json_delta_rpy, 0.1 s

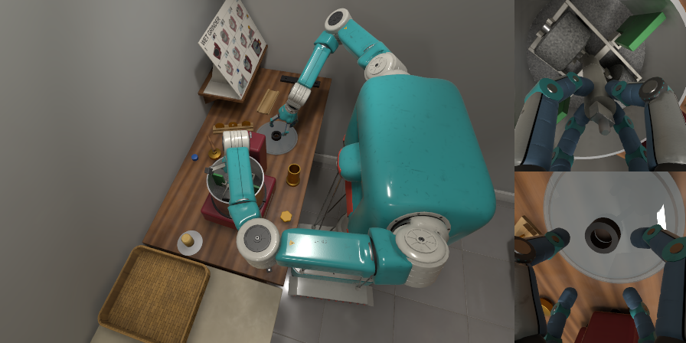R 354 -367 930, 30 -8 -95, -26 95 -16, 73, tips 0 -44 123, 43 0 123, 0 42 123, -43 0 123. L 488 -8 1072, 15 -8 -98, 97 -19 17, 19, tips 0 15 121, 17 0 122, 0 -17 122, -15 0 122. Base. Camera 305 456 1885, 11 -51 -85, -99 -13 -5

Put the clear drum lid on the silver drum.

{"left": {"grip": 0.03}}
